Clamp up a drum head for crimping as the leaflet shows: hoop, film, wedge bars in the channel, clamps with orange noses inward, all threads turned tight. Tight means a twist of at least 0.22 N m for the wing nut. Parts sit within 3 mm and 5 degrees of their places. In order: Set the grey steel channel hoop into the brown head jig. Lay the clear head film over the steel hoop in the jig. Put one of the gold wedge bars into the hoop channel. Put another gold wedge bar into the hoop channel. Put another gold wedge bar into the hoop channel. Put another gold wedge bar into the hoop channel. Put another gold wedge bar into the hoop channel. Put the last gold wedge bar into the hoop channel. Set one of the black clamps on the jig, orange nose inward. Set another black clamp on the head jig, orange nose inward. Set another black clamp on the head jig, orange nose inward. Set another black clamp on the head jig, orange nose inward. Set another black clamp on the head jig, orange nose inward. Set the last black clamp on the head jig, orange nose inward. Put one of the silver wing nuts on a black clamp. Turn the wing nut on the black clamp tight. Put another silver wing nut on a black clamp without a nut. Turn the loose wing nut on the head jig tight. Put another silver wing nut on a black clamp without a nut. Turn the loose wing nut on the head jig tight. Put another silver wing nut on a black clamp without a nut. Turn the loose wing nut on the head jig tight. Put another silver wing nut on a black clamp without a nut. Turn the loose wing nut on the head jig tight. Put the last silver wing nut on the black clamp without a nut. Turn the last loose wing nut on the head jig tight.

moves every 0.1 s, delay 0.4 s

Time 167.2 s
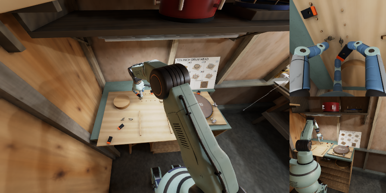C550 R500653387508599513430515430051t500468647i529517647m471517648e529547309 E495550

R554500470497521499500i492498498m508499498
R554500470498522499500
R555500469498522499500
R555500469498522498500m509498497
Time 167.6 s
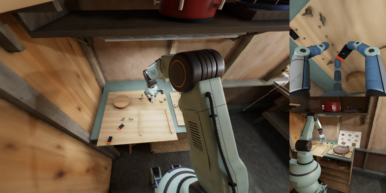C550 R521652375509599507414511451050t500468647i529517647m471516647e538538304 E495550

R554500470498522497500i491499498
R554500470498522497500
R555501470499522497500
R554503470499521496500m509499498
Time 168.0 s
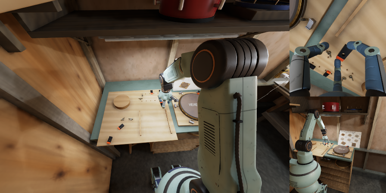C550 R545652361510599501402510481050t500468647i529516647m471516647e549530298 E495550

R553504470499520495500i490499498
R552506471500520495500
R543507476500516496500m510499498
R531506483500511496500i489498498
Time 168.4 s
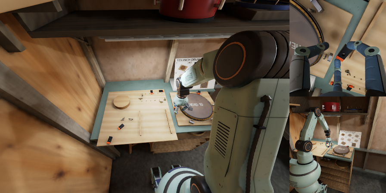C550 R573653346513599495403514519049t500468647i529516647m471516646e560525292 E495550

R518503491500506497500
R507501496
R502500499499501500500
Ri489499497m511499497
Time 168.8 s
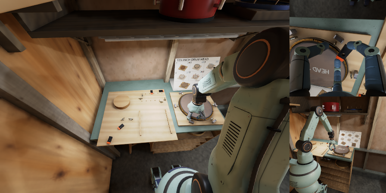C550 R592655335516598491411519542049t500468647i529516647m471516647e566524290 E495550

hold
Rm512499497
R500503502501498499500i488499497
R500509504501495499500
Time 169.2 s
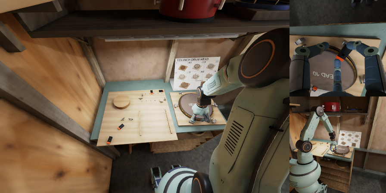C550 R597656332518598490414521547049t500468647i529516647m471516647e569524290 E495550

R500511504500495499500
R501509502
R500505500m513499497
R500502500i488499496
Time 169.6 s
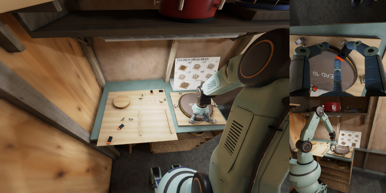C550 R597656333519598490414521546049t500468647i529516647m471516647e568524291 E495550

R500500500
Ri487499496
Rm514499497
hold
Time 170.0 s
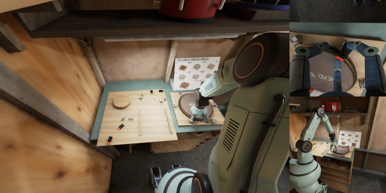C550 R597660334520598491412522542049t500468647i529516647m471516647e569527294 E495550

R500501500502500500500
R500502499503500499500m514499496
R500503499504500498500
R499504499504500497500t500497500i489500497m512500496
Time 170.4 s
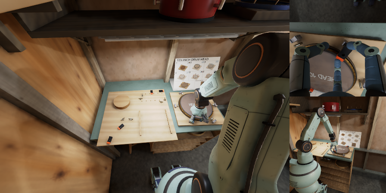C550 R597660334520598491412522542049t500468647i529516646m471516647e569527294 E495550

R499503499503500498500t500490500i496504498m505504497
Ri497505498m503505497
Ri498506498m502505498
Ri500505499m501505499
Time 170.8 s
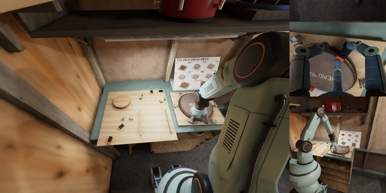C550 R597661333522597496412521543049t500468647i529516646m471517647e568526293 E495550

Ri501504500m500503500
Ri502503500m499503500
Ri502502501m498502501
R500499500i503502501m497502501
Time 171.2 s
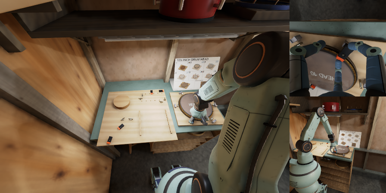C550 R597662333523597498413522544060t500458647i530520645m470520645e568526293 E495550

R498492501i504498501m496500501
R496483501i504497501m495498501
R481480503499498502500
R461485506499495503500t500502500i499498500m500497500
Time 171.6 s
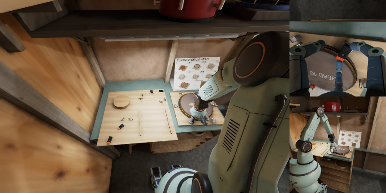C550 R597662333523597498413522544064t500458647i532524646m469523645e568526293 E495550

R447491508499492504500t500512500i490494500m510493500
R442497507498489505500t500512500
R441500506498486505500t500512500i490494500m510494500
R440500505498484505500t500505498i494496498m506496498
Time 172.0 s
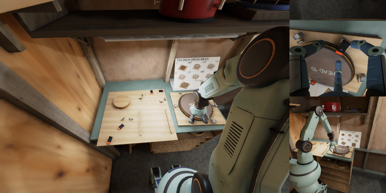C550 R593656334522598498412521543067t500458647i536521647m465522646e565523289 E495550

R440500502498484505500t500501500i499499500m501499500
R440501498498483504500t500506498i492496497m507496497
R440501495498482504500t500518493i479488490m521488490
R440501491498481505500t500500501i500500501m500500501
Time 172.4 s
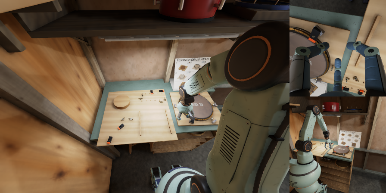C550 R568653337517599498405516527045t500470647i527516647m474515646e556521287 E495550

R440500488498481505500t500508497i489494496m510494496
R441500487498481504500t500491504i510506505m490506505
R440501487499481504500i507504503m493504503
R441501489499481504500
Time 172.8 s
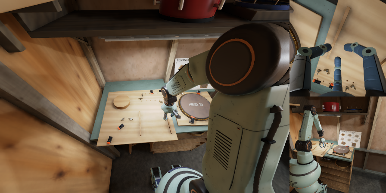C550 R538653336511599499401511498016t500482642i513508641m487508641e545521286 E495550

R440501491499481504500
R440502493499482504500
R440504495499483503500
R440508496500483503500
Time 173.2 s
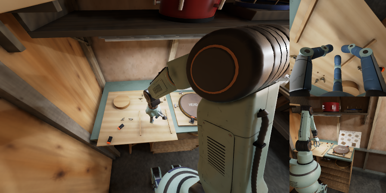C550 R512653330506600500405506470031t500476646i520512646m480511645e535523285 E495550

R441512496500484503500
R445515496500485502500
R456514498500488502500
R469510499500492502500
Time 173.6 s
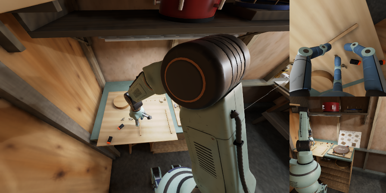C550 R489654327503600499415503448035t500474646i522513646m478513646e526526285 E495550

R483506500500496501500
R494502500500498501500
hold
hold
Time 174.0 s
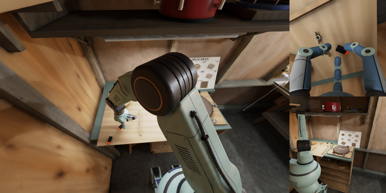C550 R466659325501600500428501430035t500474646i522513646m478513646e513535288 E495550

R501507500
R500515500
R500518501
R501518501
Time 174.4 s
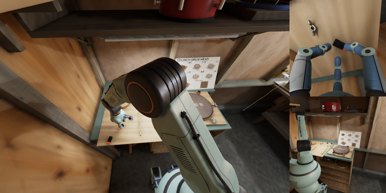C550 R461661325500600500431500427035t500474646i522513646m478513646e510537288 E495550

R500516500
R500512500
R500506500
hold
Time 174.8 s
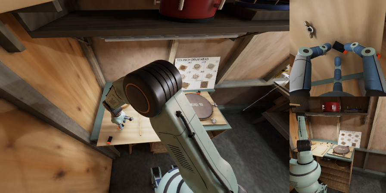C550 R461666325500600500431500427035t500474646i522513646m478513646e508540290 E495550

hold
Rt500504500i496497500m503498500
hold
Rt500504500
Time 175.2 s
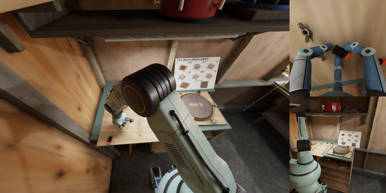C550 R461671325500600500431500428035t500474646i522513646m478513646e507543292 E495550

Rt500504500i496498500m503498500
Rt500504500i496498500m503498500
Rt500504500m503498500
Rt500499500i499499500m501500500
R500502500t500502499i495497498m505498498
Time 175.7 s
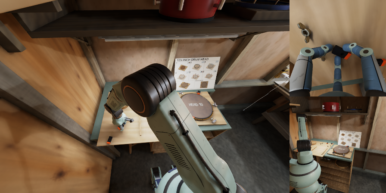C550 R461671325500600500431500428028t500478646i519511646m480511646e507543291 E495550

Rt500504498i493496497m506497497
Rt500505498m507497497
Ri493497497
hold
hold
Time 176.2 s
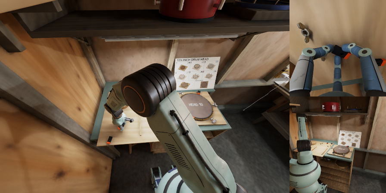C550 R461671325500600500431500428023t500481646i517509646m482510646e507543292 E495550

R502489500
R507476501500501500500
R523467501500505500500
R541465502500509500500
R554470503500512500500
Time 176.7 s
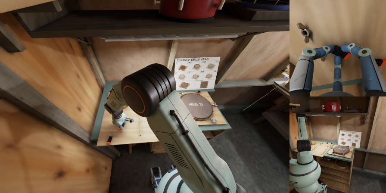C550 R461669325500600500431500428022t500482646i517509646m482510646e508541291 E495550

R560479503500514499500
R562488504500516499500
R564495505500518499500
R564499507499519499500
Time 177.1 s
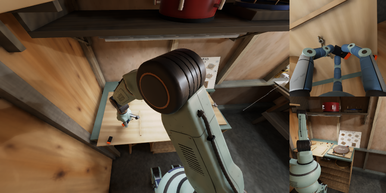C550 R474657326499600500425499434022t500482646i517509646m482510646e517532287 E495550

R564500509499519499500
R563500512500520499500
R563500514500522499500
R564500515500524499500
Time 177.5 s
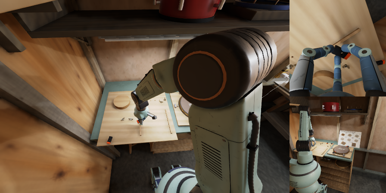C550 R505652329499600500409499459022t500482646i516509646m482510646e536522284 E495550

R564500513500524499500
R564501509500524499500
R565501505500524499500
R565500501500524499500
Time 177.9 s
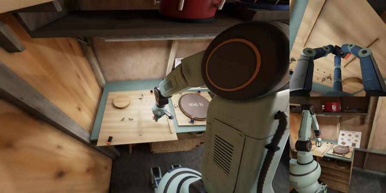C550 R533652335499600500400499491022t500482646i516509646m482510646e547520284 E495550

R565500498500524499500
R565501496500524499500
R565501495500523499500
R564500495500522499500
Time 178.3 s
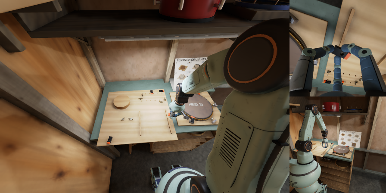C550 R562652337499600500404499526022t500482646i516509646m482510646e558520285 E495550

R564501495500521499500
R565503496499519499500
R566506498499518499500
R563509500500517499500
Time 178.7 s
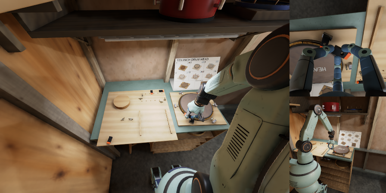C550 R587652335499600500416499555022t500482646i516509646m482510646e567521285 E495550

R560510501500515499500
R546509501500511499500
R531507501500507499500
R515504501
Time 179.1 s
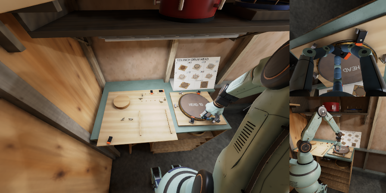C550 R619654334499600500438499578022t500482646i516509646m482510646e584527288 E495550

R505501501500501499500
hold
hold
R500506500501499499500
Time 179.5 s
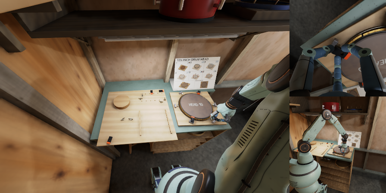C550 R633657334499600500447499585022t500482646i516509646m482510646e591532290 E495550

R500511500501498499500i493498498
R500510500
R500506501
R500503500
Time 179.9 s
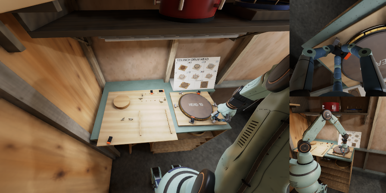C550 R634657334500600500447500585022t500482646i516509646m482510646e592532291 E495550

hold
hold
R500505500t500506498i489496495m510496496
R500508500t500515493i478489487m521490488
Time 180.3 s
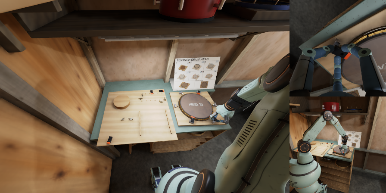C550 R634661334500600501446500584022t500482646i516509646m482510646e593534292 E495550

R500508501t500524486i467483475m532483477
R500505501t500520489i473486481m527486482
Rt500506497i490496496m509496496
Rt500498501i502502501m498502501
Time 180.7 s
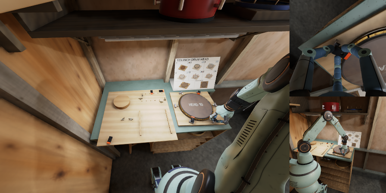C550 R634663334500600501446500584021t500482646i516509646m483509646e593534292 E495550

Rt500496501i503503501m496503501
Rt500495500i505504500m495504500
hold
Rt500497500i503503500m499501500
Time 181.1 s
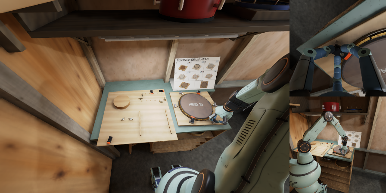C550 R634664334500600501446499584021t500482646i516508646m483509645e594536293 E495550

Rt500497500i502502500m500501500
Rt500497501m500501501
Rm499501501
R500498500
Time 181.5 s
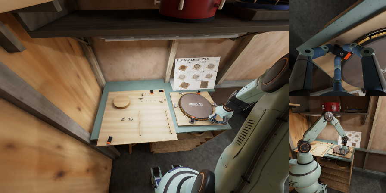C550 R634664334500600501446500584032t500477646i521512646m478512646e594536293 E495550

R498489499500499500500i501500500
R492479498500498500500
R474478496500494500500
R455481494500488500500
R444487495500484500500
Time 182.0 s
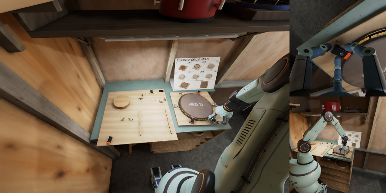C550 R633664334500600501446500584035t500474647i522513646m478513647e594535293 E495550

R439492498499481500500
R438497503499479501500
R438499507500477501500
R439500509500476501500
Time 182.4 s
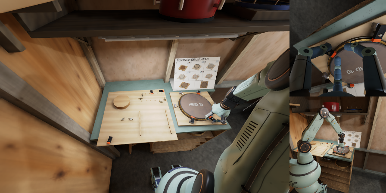C550 R620655332501600501435500576035t500474647i523513646m478513647e585527288 E495550

R439500508499476501500
R438500507500476501500
R438501505500475501500
R438501504500474501500
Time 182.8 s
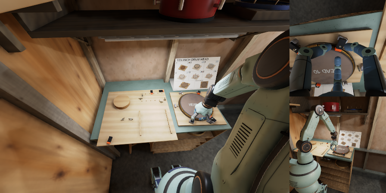C550 R592653334501600501414500551035t500474647i523513646m478513647e571522286 E495550

R439500502500475501500
R438500499500475501500
R438500495500474501500
R439500490500474501500
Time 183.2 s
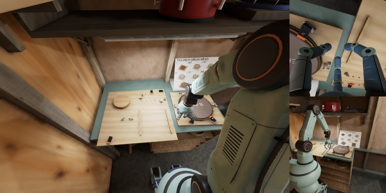C550 R565653336501600500401501516035t500474647i523513646m478513647e560520286 E495550

R440500486499474501500
R441500482499474501500
R442501480500475501500
R442501477500475501500
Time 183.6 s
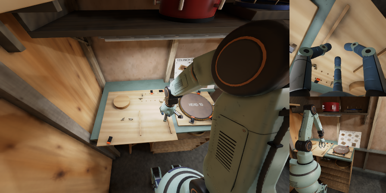C550 R534653334501600501404501473035t500474647i523513646m478513647e547520284 E495550

R442500476500476501500
R442500475499477501500
R442501475499477501500
R442502476499477501500
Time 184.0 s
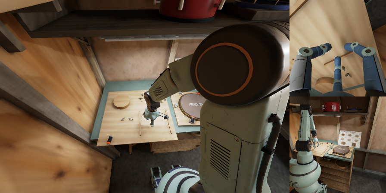C550 R512653326501600501418501442035t500474647i523513646m478513647e539520283 E495550

R443503476499479501500
R442506478500481501500
R441510482500482501500
R442514486499485501500
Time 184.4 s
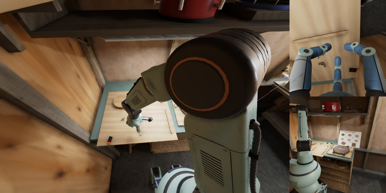C550 R486653315501600500444501417035t500474647i523513646m478513647e528522280 E495550

R445515490499487501500
R459513493500491501500
R473509496500494501500
R486505498
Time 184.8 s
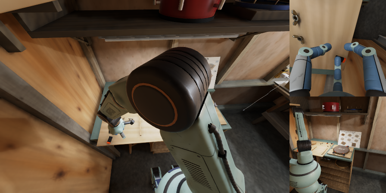C550 R458657305501600500472500404035t500474647i523513646m478513647e509530278 E495550

hold
hold
hold
hold
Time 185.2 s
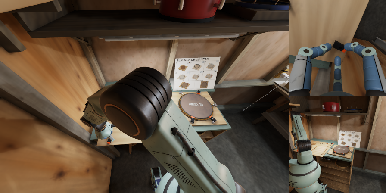C550 R444661302500600500482500402035t500474647i523513646m478513647e501537278 E495550

R500511501
R499522501
R499524500
R500519500
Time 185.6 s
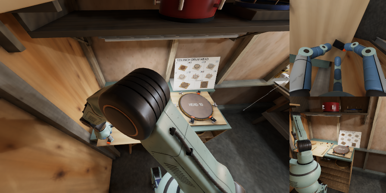C550 R444661302500600500482500402035t500474647i523513646m478513647e501537278 E495550

R501510500
hold
Rt500499500
Rt500504500i496498500m504498500
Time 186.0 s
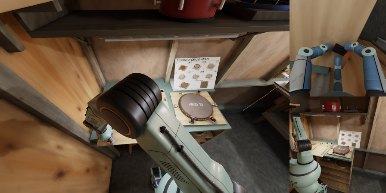C550 R444671303500600500482500402035t500474647i523513646m478513647e497542280 E495550

hold
Rt500504500
Rt500505500i496498500m504497500
Ri496498500m504497500
Rt500504500i496498500
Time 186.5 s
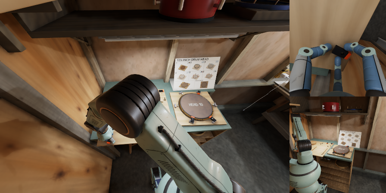C550 R444671303500600500482500402033t500476646i521512646m479513646e497543280 E495550

Rt500501499i497499499m503498499
R500502500t500503498i494497497m506497497
hold
Rt500505498i493497497m507496497
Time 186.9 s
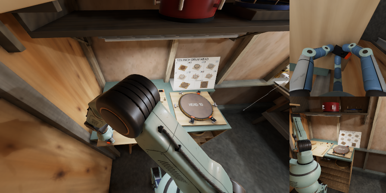C550 R444671303500600500482500402024t500481646i518510647m482510647e497543280 E495550

Rm507497498
hold
Rt500504499
R500499500
R502490500
R506479502
R521471507500503500500
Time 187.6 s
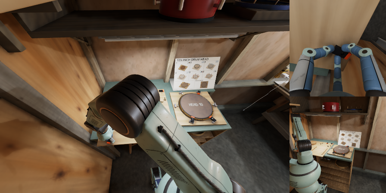C550 R444671303500600500482500402021t500482646i517509646m483509646e497543280 E495550

R538469512500505500500
R549473515500507500500
R553478517500509499500
R555484519500510499500
